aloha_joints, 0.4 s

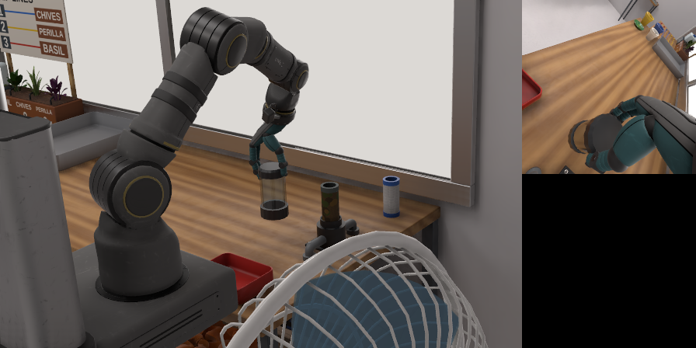R joints 17 36 32 89 2 56 -82, 495 99 945, 0 -29 -96, 0 96 -29, 50, tips 13 9 104, 18 72 105, 3 71 105. Torso joints 561. Base. Camera -651 -939 1528, 68 64 -35, 66 -75 -7
[0.301, 0.622, 0.556, 1.557, 0.042, 0.979, -1.437, 0.62, 0.013, 0.009, 0.104, 0.018, 0.072, 0.105, 0.003, 0.071, 0.105, 0.561, 0.000, 0.000, 0.000]

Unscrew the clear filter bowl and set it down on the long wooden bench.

[0.272, 0.738, 0.511, 1.602, 0.012, 0.814, -1.426, 0.44, 0.014, 0.033, 0.100, 0.017, 0.055, 0.103, 0.004, 0.060, 0.103, 0.562, 0.000, 0.000, 0.000]
